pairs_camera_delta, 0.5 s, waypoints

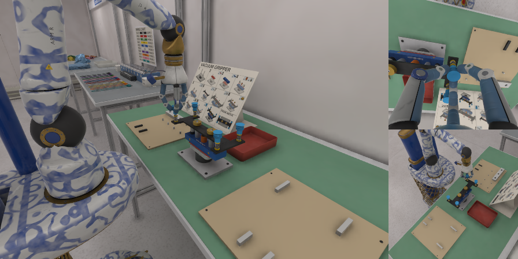R -68 -78 709, -1 89 46, -24 -45 86, 18, tips 0 -17 146, 15 9 145, -14 9 146. Base. Camera 1269, -1 -90 -44

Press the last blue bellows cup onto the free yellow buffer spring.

position x=+0 y=+6 z=+3 rotation rx=-0.4 ry=+0.3 rz=-0.6 grip=-16 thumb thumb_x=+0 thumb_y=+3 thumb_z=-2 index index_x=-5 index_y=-3 index_z=-2 middle middle_x=+5 middle_y=-3 middle_z=-3 | base forward=+0 left=+0 turn_left=+0.0
